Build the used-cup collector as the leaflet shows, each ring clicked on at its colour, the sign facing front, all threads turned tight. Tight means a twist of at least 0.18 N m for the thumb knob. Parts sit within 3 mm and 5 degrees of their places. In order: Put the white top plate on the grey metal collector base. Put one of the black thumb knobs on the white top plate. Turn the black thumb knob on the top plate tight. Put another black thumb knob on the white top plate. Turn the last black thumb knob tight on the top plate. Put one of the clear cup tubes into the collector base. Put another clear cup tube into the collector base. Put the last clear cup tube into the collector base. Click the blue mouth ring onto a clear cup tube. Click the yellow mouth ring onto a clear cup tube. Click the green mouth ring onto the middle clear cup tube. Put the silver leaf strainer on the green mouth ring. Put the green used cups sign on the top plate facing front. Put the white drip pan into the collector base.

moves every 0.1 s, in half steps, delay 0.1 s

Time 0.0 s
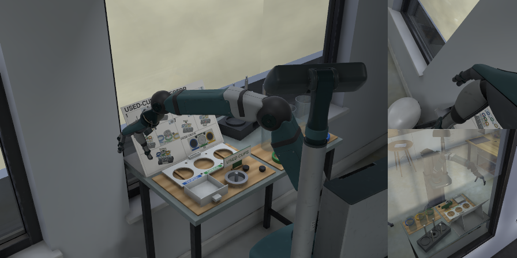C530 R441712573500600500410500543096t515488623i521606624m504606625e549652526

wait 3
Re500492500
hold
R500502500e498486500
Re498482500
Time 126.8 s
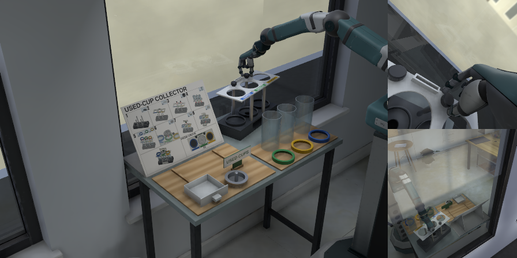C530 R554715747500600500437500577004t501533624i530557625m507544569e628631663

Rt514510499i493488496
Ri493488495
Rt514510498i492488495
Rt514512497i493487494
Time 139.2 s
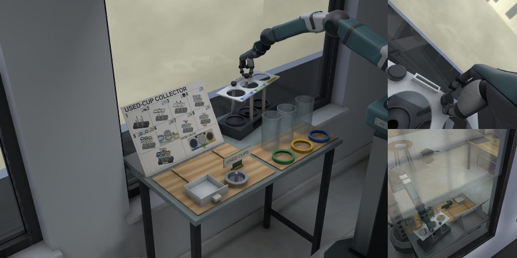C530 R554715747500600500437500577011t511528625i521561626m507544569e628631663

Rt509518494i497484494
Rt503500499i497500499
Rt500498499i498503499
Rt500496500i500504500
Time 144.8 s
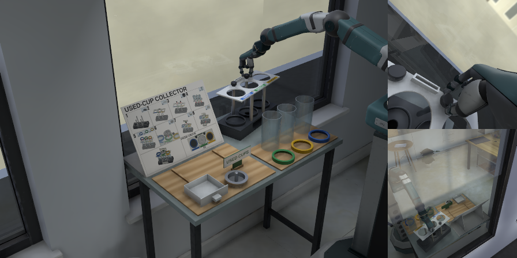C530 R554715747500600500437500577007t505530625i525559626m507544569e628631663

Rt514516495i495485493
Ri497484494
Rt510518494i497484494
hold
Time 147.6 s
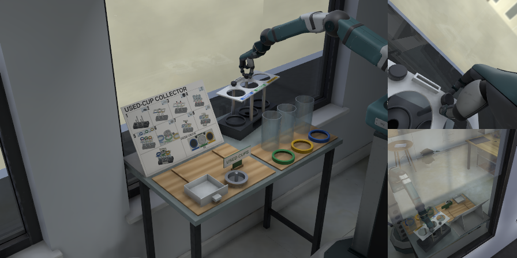C530 R554716746500600500437500577017t514523625i517567626m507545569e628631663

Rt486505500i514495500
Rt487507500i511493500
Rt495509499i504492499
Rt505513498i496488497
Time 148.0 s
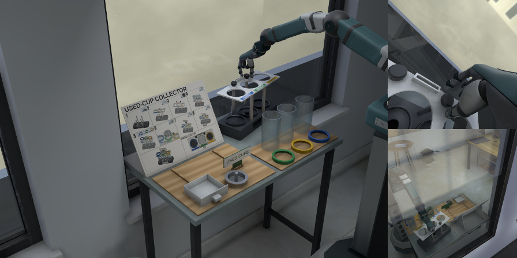C530 R554716747500600500437500577010t499528625i531561626m507544569e628631663

Rt512516498i492484495
Rt515510499
Ri493487495
Rt514510498
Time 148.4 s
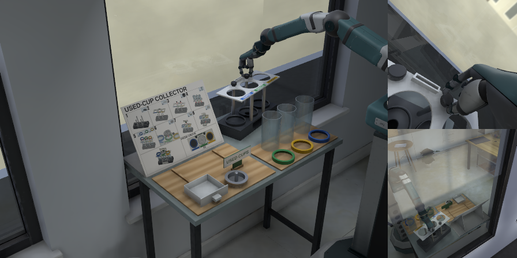C530 R554716747500600500437500577004t503533625i529558626m507544569e628631663

Rt513511497i492487494
Rt514512496
Rt514513496i494486494
Rt513515495i495485493
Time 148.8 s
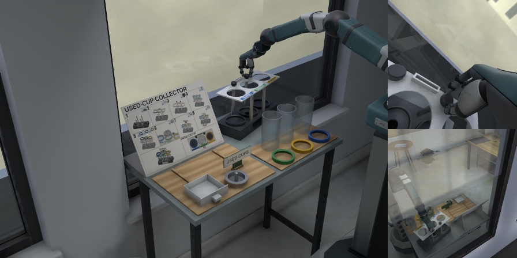C530 R554716747500600500437500577009t508529625i523561626m507544569e628631663

Rt512517495i496484494
hold
Rt504500500i497500500
Rt503497500i498503500
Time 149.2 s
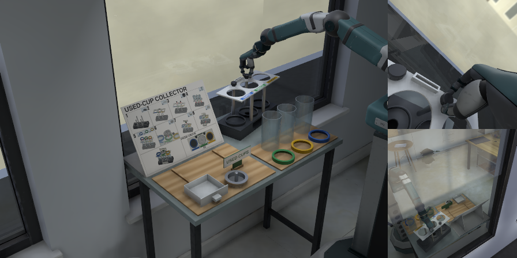C530 R554716747500600500437500577011t514527625i517563626m507544569e628631663

Rt501495499i498504499
Rt499497499i502503499
Rt493500500i508500500
Rt487504500i513497500
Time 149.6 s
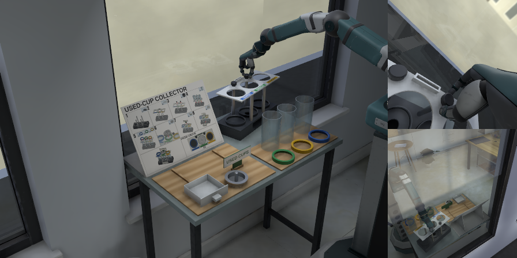C530 R554716746500600500437500577018t512523624i519567625m507544569e628631663

Rt486507500i513493500
Rt492508500i508492500
Rt501511500i499490499
Rt510515499i493485496
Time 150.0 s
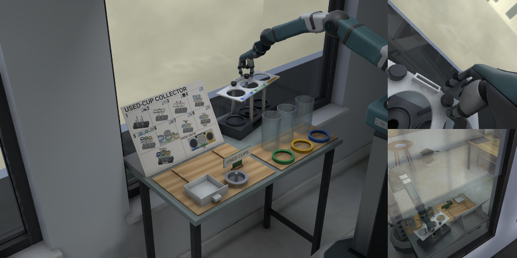C530 R554716747500600500437500577007t500530625i531559626m507544569e628631663

Rt512516497i491484494
Rt514510499i493487495
Rt514510498i493487495
Ri493487494
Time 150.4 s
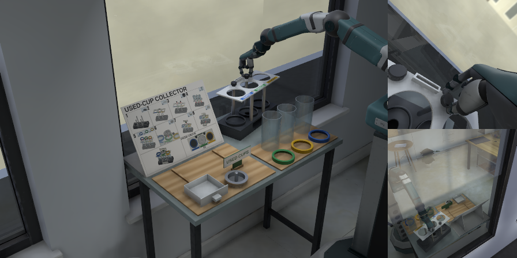C530 R554716747500600500437500577005t504532625i528558626m507544569e628631663

Rt514512497i493487494
Rt514514496i493486494
Rt514515495i494485493
Ri495485493
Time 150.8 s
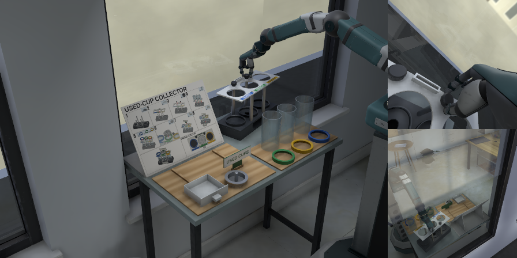C530 R554716747500600500437500577010t509528625i522561626m507544569e628631663

Rt511518494i496484493
Ri498483494
Rt502499499i498501500
Rt500496499i500504500
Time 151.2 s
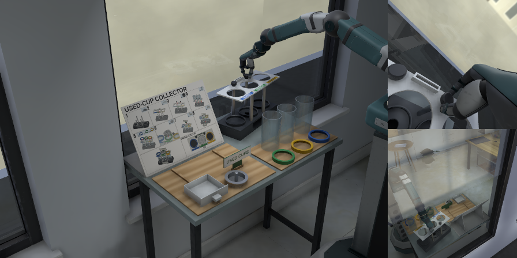C530 R554716747500600500437500577012t515527625i515563626m507544569e628631663

Rt499496500i501504500
Rt495498500i506502500
Rt489502500i511498500
Rt486506500i514494500
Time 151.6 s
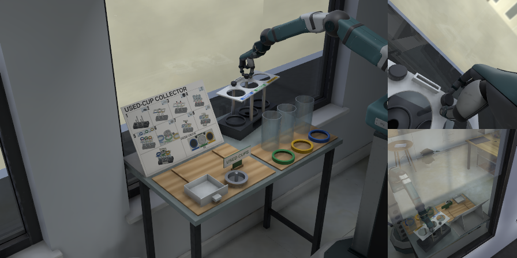C530 R554716747500600500437500577018t512523624i519567626m507544569e628631663

Rt489508500i510493500
Rt497510500i502491499
Rt507513499i495487497
Rt512516498i492484495
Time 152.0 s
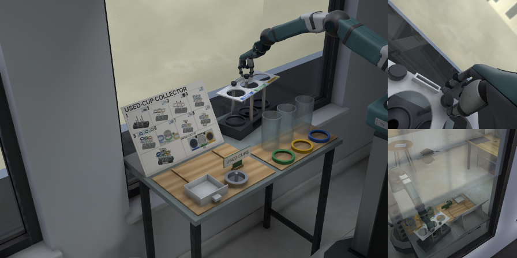C530 R554716747500600500437500577003t501533625i530557625m507544569e628631663

Rt514510499i493487495
hold
Rt513510498i492487494
Rt513512497
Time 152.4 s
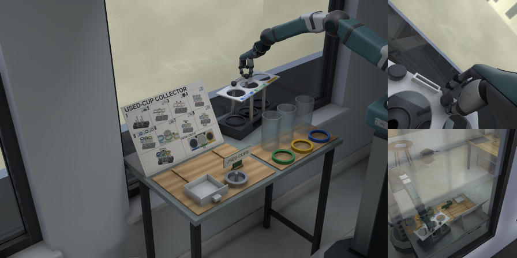C530 R554716747500600500437500577005t504531625i527558626m507544569e628631663

Rt514513496i493487494
Rt513515495i494486493
Rt513516495
Ri496484494
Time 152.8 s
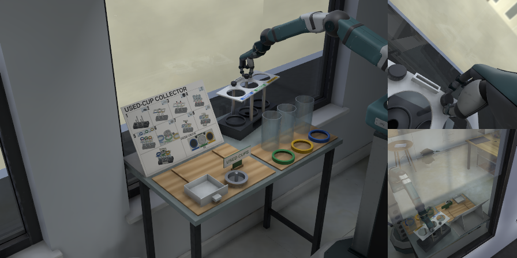C530 R554716747500600500437500577011t511528625i520562626m507544569e628631663

Rt510518494
Rt503500499i497501500
Rt501497500i500503500
Rt500496500i500504500
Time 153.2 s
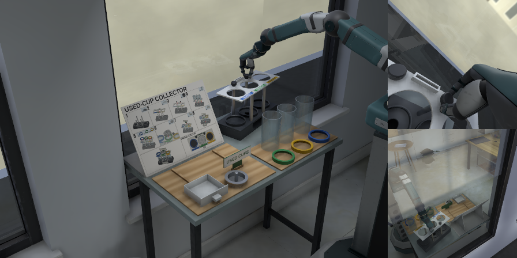C530 R554716747500600500437500577014t515526625i515564626m507544569e628631663

R500500500t497498500i504503500
Rt491500500i509500500
Rt486504500i513496500
Rt486507500i512493500
